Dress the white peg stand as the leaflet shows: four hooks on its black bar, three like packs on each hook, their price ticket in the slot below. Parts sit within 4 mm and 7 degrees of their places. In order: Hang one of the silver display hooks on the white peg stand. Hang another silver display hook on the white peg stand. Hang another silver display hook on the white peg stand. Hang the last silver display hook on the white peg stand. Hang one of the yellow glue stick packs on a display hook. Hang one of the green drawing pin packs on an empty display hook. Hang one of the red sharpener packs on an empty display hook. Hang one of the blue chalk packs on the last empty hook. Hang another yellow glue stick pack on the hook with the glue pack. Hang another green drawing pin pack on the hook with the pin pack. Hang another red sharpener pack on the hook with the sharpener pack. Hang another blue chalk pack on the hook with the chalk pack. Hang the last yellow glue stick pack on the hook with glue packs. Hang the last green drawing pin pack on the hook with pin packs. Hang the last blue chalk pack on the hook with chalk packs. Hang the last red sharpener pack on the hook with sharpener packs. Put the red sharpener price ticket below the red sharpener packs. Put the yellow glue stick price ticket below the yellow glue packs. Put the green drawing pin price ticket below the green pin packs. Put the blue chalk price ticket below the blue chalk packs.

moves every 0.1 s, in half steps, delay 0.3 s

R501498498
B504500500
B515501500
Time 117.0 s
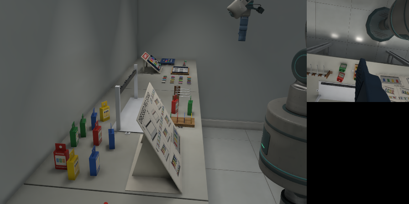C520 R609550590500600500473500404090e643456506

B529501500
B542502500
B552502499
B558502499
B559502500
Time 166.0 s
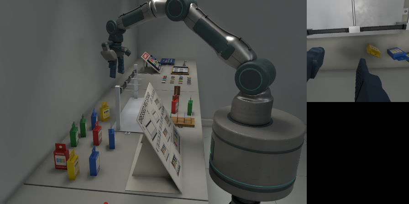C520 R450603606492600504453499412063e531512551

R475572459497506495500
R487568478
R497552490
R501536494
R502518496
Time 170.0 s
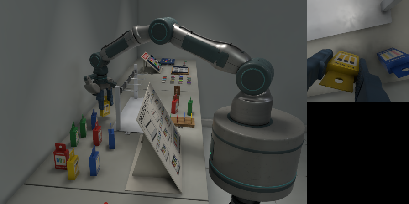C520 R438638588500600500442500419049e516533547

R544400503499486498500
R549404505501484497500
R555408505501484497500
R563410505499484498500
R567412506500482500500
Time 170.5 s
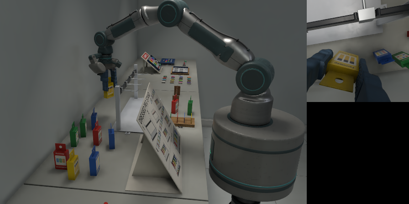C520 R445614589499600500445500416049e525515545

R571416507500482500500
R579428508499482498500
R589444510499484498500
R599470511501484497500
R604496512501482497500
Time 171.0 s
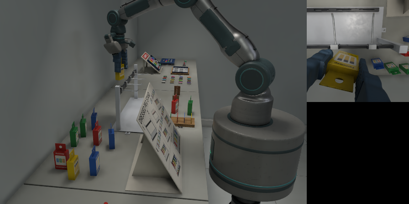C520 R462589591499600500461500408049e541497541

R600522512499482498500
R593540512499484498500
R578560508501484498500
R560576506502486500500
R535588504502490500500
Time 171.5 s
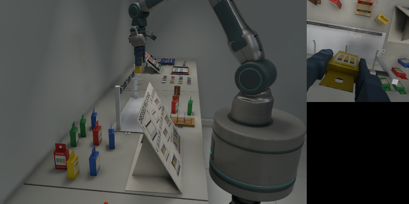C520 R488584594499600500476500403049e558484538

R515590504500494500500
R500582500
R496566499
R496548497502500500500
R498532496
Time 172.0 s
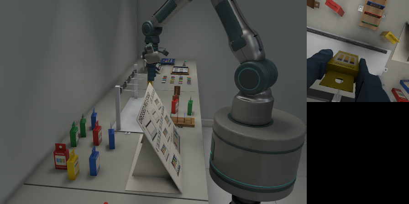C520 R501605596499600500487500401049e559486543

R500516496
hold
hold
hold
R488502500
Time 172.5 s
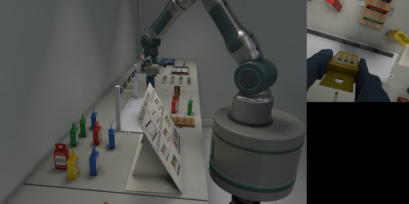C520 R500618597500600500487500401049e553491547

R472508502498500500500
R466512502
R468510502
R476506499
R482504498
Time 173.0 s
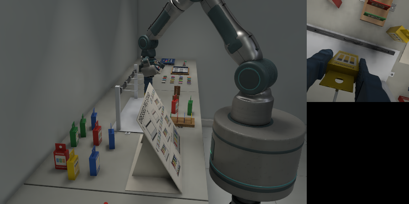C520 R497619597500600499487499401049e551493548

R484504500
R482506500
R478504501
R472502501
R462498503500500502500
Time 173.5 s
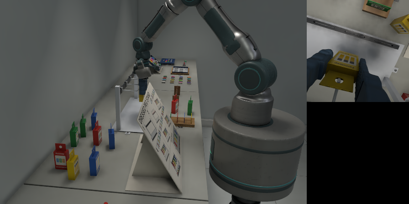C520 R490622598500600499487499401049e547497550

R456498501
R456498501
R458498503
R468498502
R480498500
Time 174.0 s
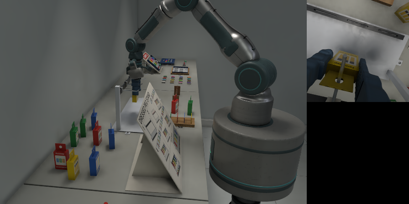C520 R481623599499600499487499401049e541502551

R492498499
hold
R500496498
hold
hold
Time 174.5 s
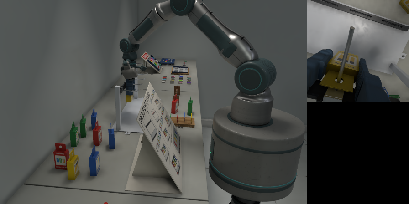C520 R473623600499600499487499401049e537506552

hold
R502498498500500500514
hold
hold
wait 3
R501484494
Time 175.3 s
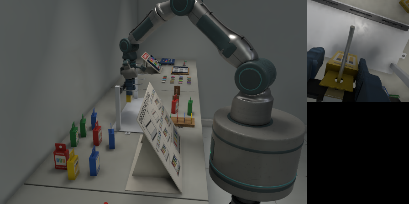C520 R473624600499600499487499401063e537506552

R501470492
R505452493
R512442497
R527432503
R547432504
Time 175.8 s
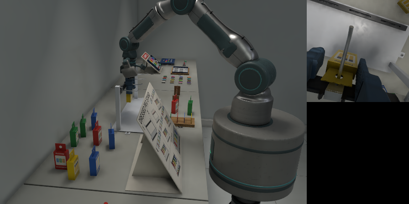C520 R473621599499600499487499401063e538505551

R567446508500502502500
R582464510500502504500
R594480512501502504500
R603488513501504504500
R605498512501504504500
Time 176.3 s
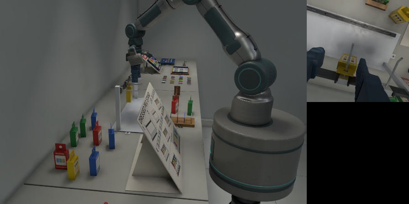C520 R480606600498600499487499401063e548494547

R607504513503504504500
R605512515503504504500
R605518514503504504500
R604526513501504504500
R602534513501504504500
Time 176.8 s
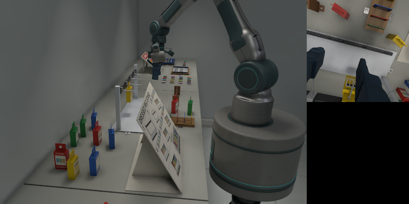C520 R510603604493600500484499401063e565484545

R600540512503504504500
R596542512503504504500
R588540511503502504500
R579538508503502504500
R562538506
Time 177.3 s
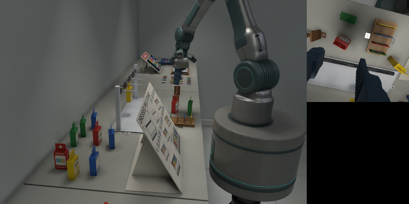C520 R537612608488599502480499402063e577481547

R546540503
R527538500
R512532499
R503518497
hold
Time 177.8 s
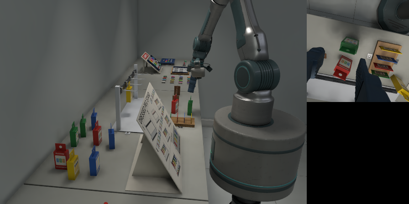C520 R556623611485599503479500402063e583484554

R502496498
hold
R502500498
R502514498
R499530496
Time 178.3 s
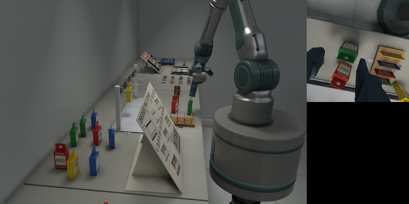C520 R557628611485599503479500402063e583486557

R499542496
R501548496
R502552498
R502550500
R502538502
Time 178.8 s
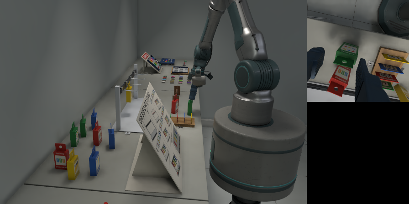C520 R557634611486599503479500402063e581489562

R503526503
R502512502
R502502500
hold
hold
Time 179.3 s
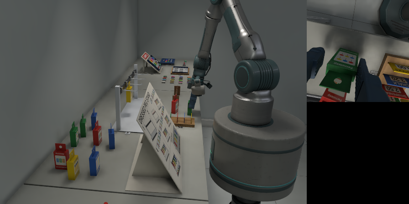C520 R557646612486599503479500402063e579496570

R502496498500500500480
hold
R502498498
hold
hold
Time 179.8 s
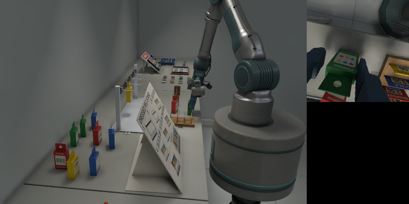C520 R557647612486599503479500402061e579497571

hold
R502498498500500500490
R502496498
R502484498
R500468498
R498450498
R492438500
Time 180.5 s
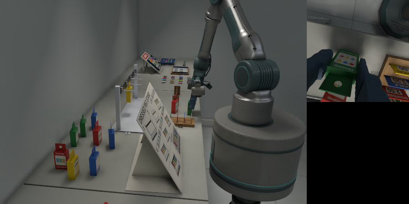C520 R557647612486599503479500402049e579497571

R480422502
R466414505500498500500
R449414509500496500500
R433420514500494500500
R422430518500494500500
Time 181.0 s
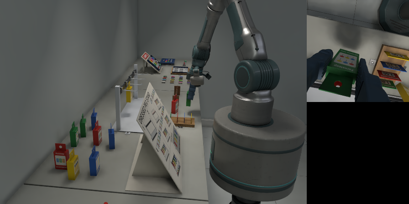C520 R555633612485599503479500402049e581489561

R414440518500494502500
R406460519500494502500
R402478520
R402496519500496502500
R410508518500494502500
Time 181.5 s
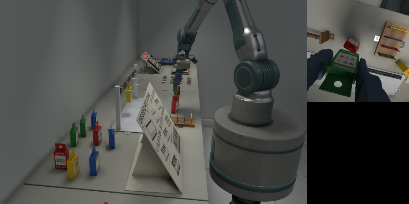C520 R536613617486599503483501401049e576484552

R423518515
R439524510
R460526505
R476524503
R490512499
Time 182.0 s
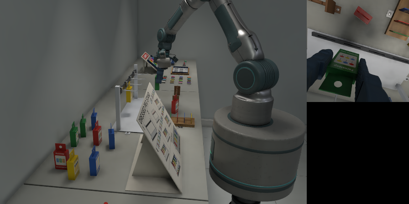C520 R510614623486599502488500401049e563492558

hold
hold
hold
R486502500
R472504501
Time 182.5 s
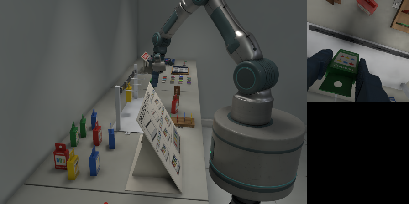C520 R505618624485599502487500401049e559497561

R464506502
R466508502500500502500
R472506501
R478506499
R482504498
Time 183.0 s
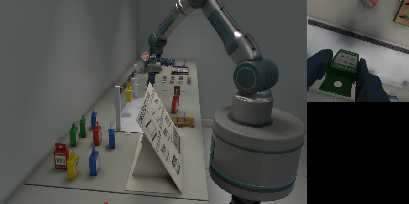C520 R499620624486599502488500401049e556499562

R482504500
R480504500
R474504501
R462500503
R456498501
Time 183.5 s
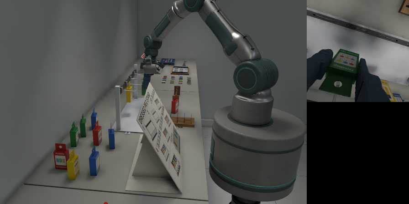C520 R493622625485599502488500401049e552503563

R454496502
R458496503
R466498502
R478500501
R490498499
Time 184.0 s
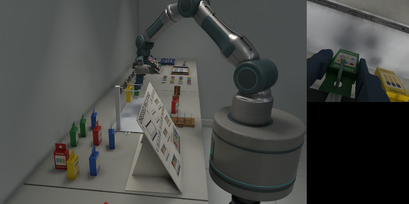C520 R483623626485599502487500401049e546508564

hold
hold
R501498496500500500514
hold
R502496498
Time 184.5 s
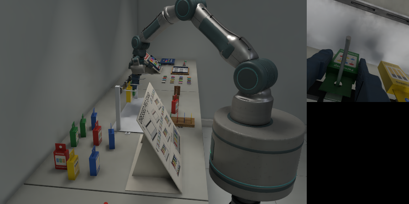C520 R477623627485599502488500401049e543512565

hold
hold
hold
R501486494
R503472492
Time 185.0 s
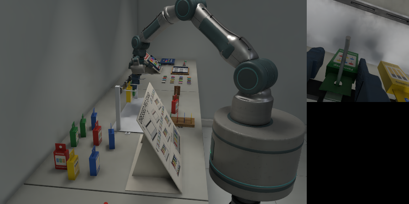C520 R477623627485599502488500401063e543512565

R507458491
R515454494
R534468494500502498500
R549486492499506494500
R565500490499512490500
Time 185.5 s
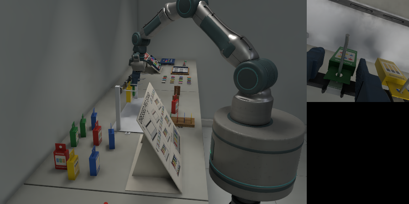C520 R478617626485599502488500401063e545509563

R579506487498514486500
R595512484497518482500
R607514483496520478500
R611514482493522479500
R609514480492522479500
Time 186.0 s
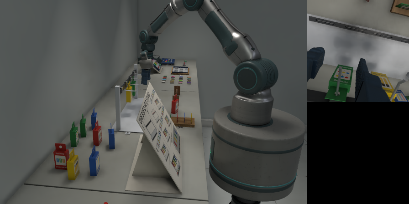C520 R494616624493600502479500402063e551502561

R599512482494520481500
R586512483494516485500
R566518488495510489500
R549526491
R530530493
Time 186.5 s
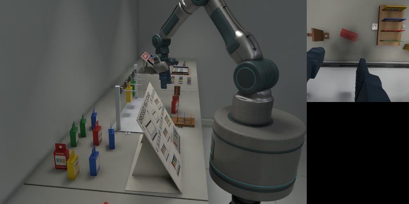C520 R522620619510599496460500408063e558497561

R514528496
R505516497
R501504497
hold
hold
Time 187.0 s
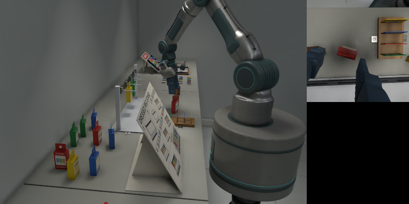C520 R531628618513599494458500409063e560498564

R502512499
R504530500
R504544498500502500500
R501548497
R501550497
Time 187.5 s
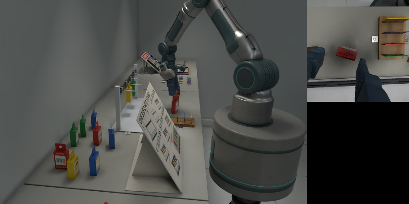C520 R531629618513599494458500409063e560499564

R502548499
R503538501
R504524505
R505512502
hold
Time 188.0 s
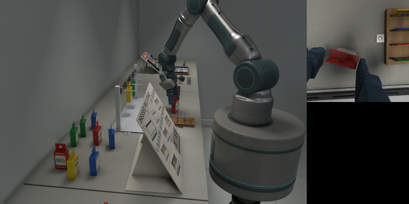C520 R531644618513599493457500410063e556506570

hold
hold
hold
R501496497500500500480
hold
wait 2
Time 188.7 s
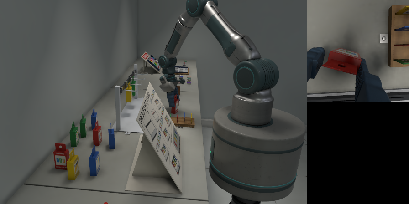C520 R532647619513599494457500410063e556509572

hold
hold
hold
R501498497500500500490
hold
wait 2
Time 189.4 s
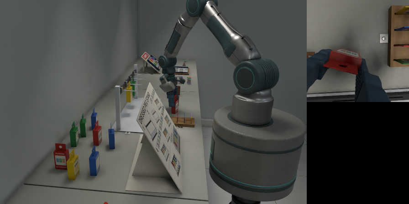C520 R532647619513599493457500410049e556509572

hold
R501482497
R500466496
R496454491500504500500
R490452485500510500500
R486460480500522500500
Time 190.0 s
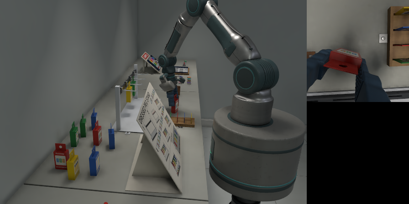C520 R532646619513599493457500410049e556508571

R484474479500534500500
R486484480500538500500
R487486482500538500500
R488486482500538500500
R489488483499538501500
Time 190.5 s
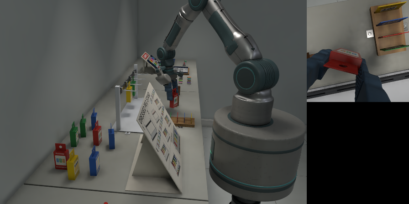C520 R528635615512599491440500420049e557502566

R489488482499536501500
R489488481500536500500
R488486482502538501500
R488488481500538500500
R488488483499538502500
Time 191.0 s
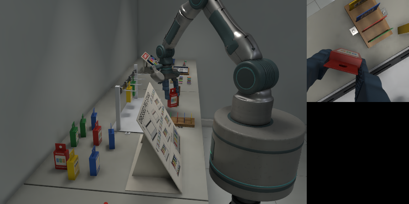C520 R525633610508599487416500446049e557500564

R488488482499538502500
R489486482499538502500
R488488482500536500500
R487488483500536500500
R488488483500538500500
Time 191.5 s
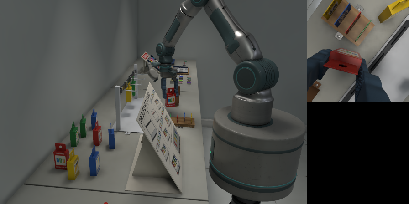C520 R521630606503599485402500479049e558498562

R489486484500538500500
R489486482500538502500
R488488481500538502500
R489488482500536500500
R488488485500536500500
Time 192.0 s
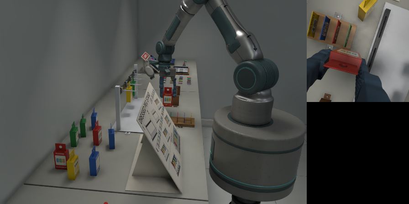C520 R517627602498599485401500515049e559495559

R488488483500538500500
R489488483500538500500
R489486483500538500500
R490486483500538500500
R489488484501536502500
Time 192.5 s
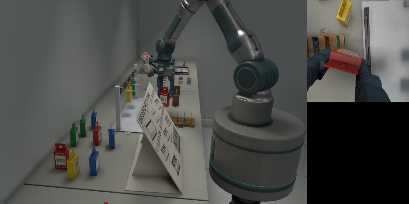C520 R514625598493599487413500549049e559492555

R486488483501536502500
R489488483500538500500
R488488483500538500500
R490488484499538502500
R490486483499538502500
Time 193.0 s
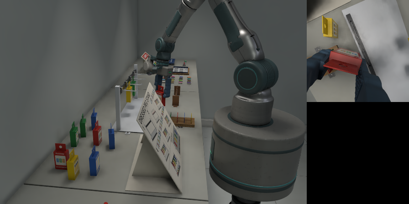C520 R510622594489599491435499576049e560489550

R489486484500536500500
R488488483500536500500
R488488482500538500500
R489488484500538500500
R490486483500538500500
